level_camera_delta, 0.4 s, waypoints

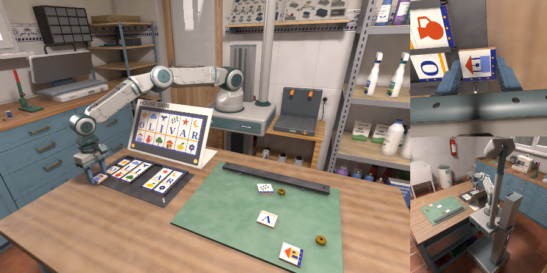R -443 510 729, 1 100 0, -45 0 -89, 49. Base. Camera 531, -1 43 90, 100 3 0

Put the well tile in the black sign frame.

R510505518500501501490 B500500500
